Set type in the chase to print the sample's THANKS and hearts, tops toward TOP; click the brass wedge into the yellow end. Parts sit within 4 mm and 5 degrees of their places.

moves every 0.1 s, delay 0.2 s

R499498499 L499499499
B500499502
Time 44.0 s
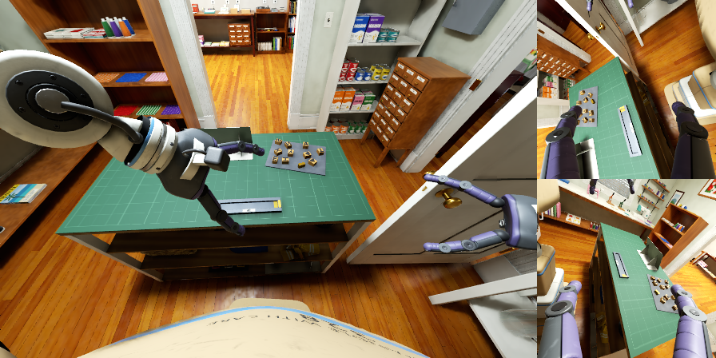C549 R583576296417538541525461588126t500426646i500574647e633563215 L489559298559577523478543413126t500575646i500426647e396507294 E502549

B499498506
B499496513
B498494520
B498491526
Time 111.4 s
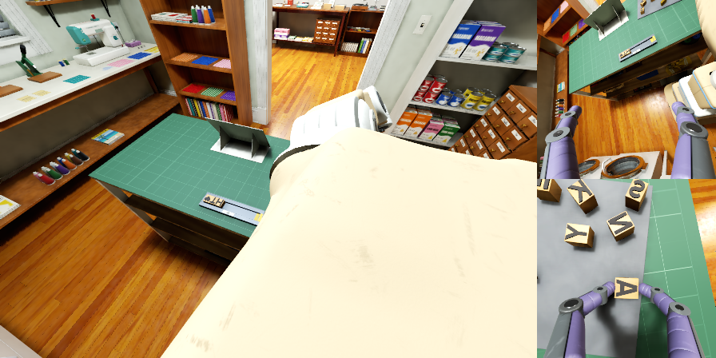C550 R566649402469593518553501585031t500476646i500523646e558554353 L429558242496577563576543452126t500575646i500426647e405507151 E430550

Rt500525489i500465484
Rt500528487i500462480
Rt500527488i500462480
hold
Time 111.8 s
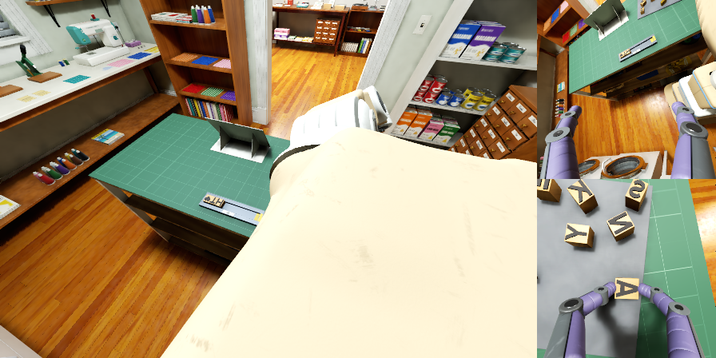C550 R566649402469593519553501585028t500478645i500522646e558554353 L429558242496577563576543452126t500575646i500426647e405507151 E430550

hold
R500494498
R500489498
R498482498501501500500
R497477497500503499500
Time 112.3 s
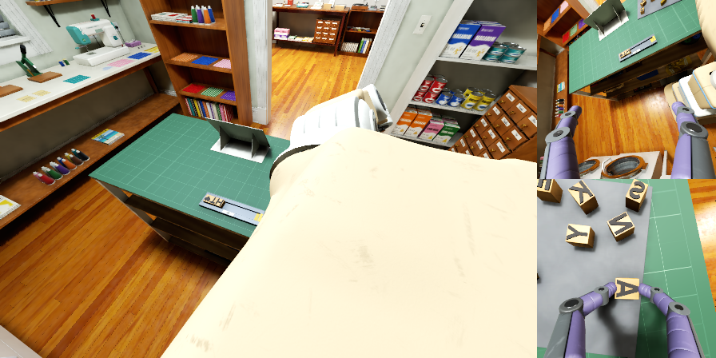C550 R566648401469593519553501585027t500479645i500523646e558554354 L429558242496577563576543452126t500575646i500426647e404507151 E430550

R491476494500508499500
R484479490501513500500
R475485485502519499500
R467492479501525498500
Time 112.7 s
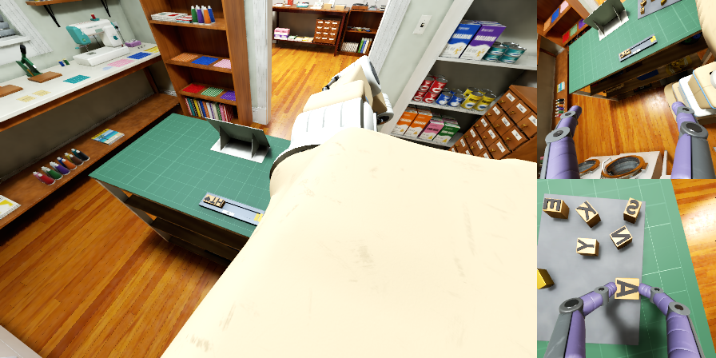C550 R563639401472593522559499581027t500479645i500523646e551541361 L429559242496577563576543452126t500575646i500426647e404507151 E430550

R457498473500532498500
R445500468499542498500
R437499463497547499500
R435498462496548503500
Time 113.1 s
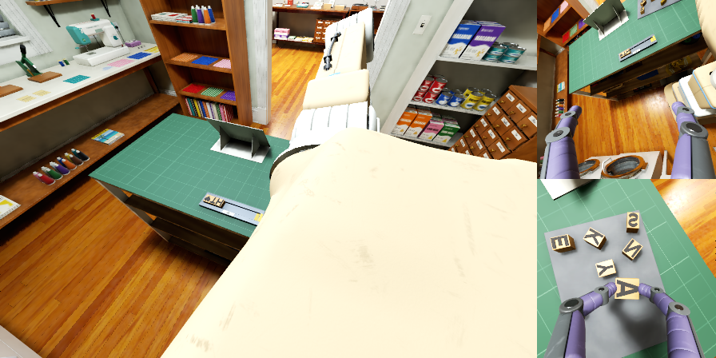C550 R548637393485593534586495550027t500479645i500523646e542521364 L429559242496577563576543452126t500575646i500426647e405507151 E430550

R435498462497548508500
R435498464499548512500
R445498470500542512500
R463498481500529509500
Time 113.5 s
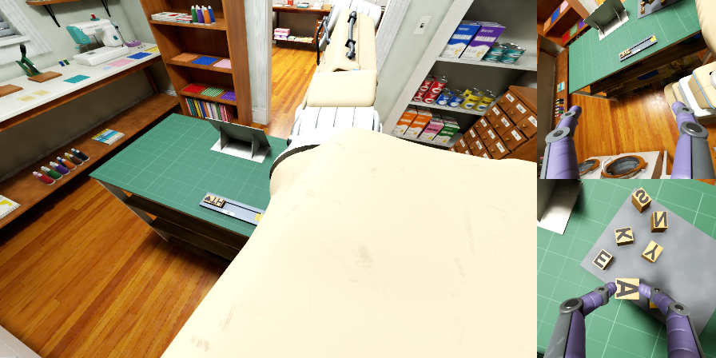C550 R525637380501594534600501493027t500479645i500523646e539516364 L429559242496577563576543452126t500575646i500426647e405507152 E430550

R480499489500517505500
R487500491500511503500
R489500491500510502500
R489499492501510502500
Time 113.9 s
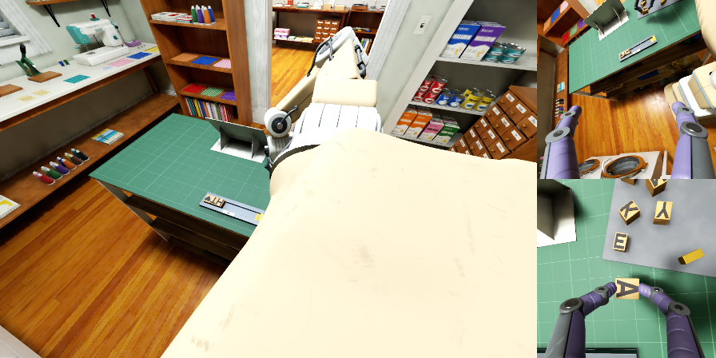C550 R508637371504594533586514451027t500479645i500523646e540529365 L430558242496577563576543452126t500575646i500426647e405506151 E430550

R489499493501510502500
R489499492500509502500
R489500492500509502500e490525498
R488500492501509502500e484520500
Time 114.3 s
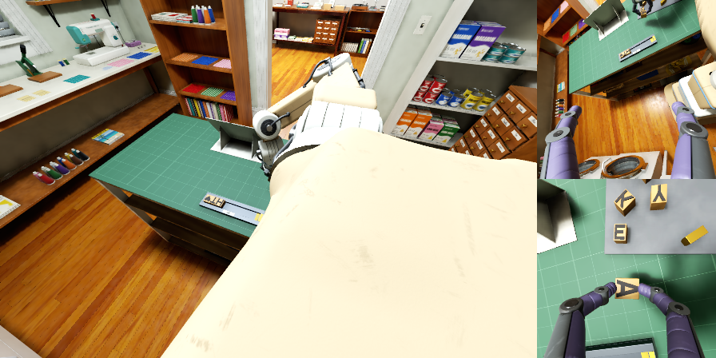C550 R503637368505594533577517439027t500479645i500523646e540541365 L430558242496577563576543452126t500575646i500426647e405506151 E430550

R487499492501509502500e479510503
R488499491500509502500e474501503
R489499491500509501500e472495505
R490498494501508500500e470491505
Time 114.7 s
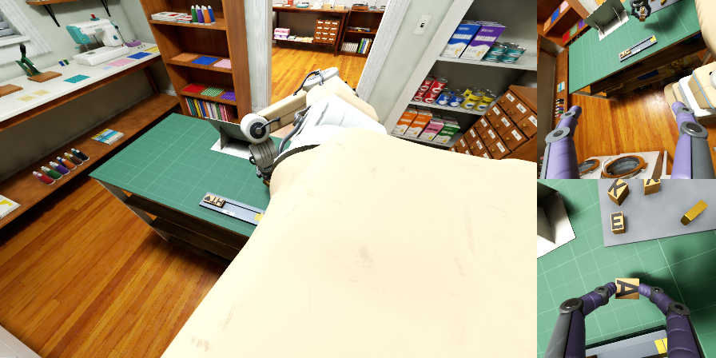C550 R497637365506594532568519430027t500479645i500523646e534548365 L430558242496577563576543452126t500575646i500426647e405506151 E430550

R490497495501508499500e469491504
R491497495501508499500e471493502
R491498494501508500500e475495501
R491498494501508500500e477497500
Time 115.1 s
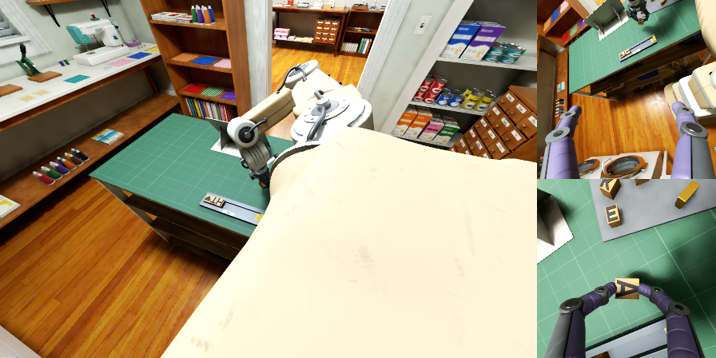C550 R493637363510594532559520422027t500479645i500523646e523545367 L430558242496577563576543452126t500575646i500426647e405506152 E430550

R490498494500507499500e477497499
R490498494500507499500e477497498
R490498493501508500500t500525489i500461479e478496498
R491499493501508500500e480499497
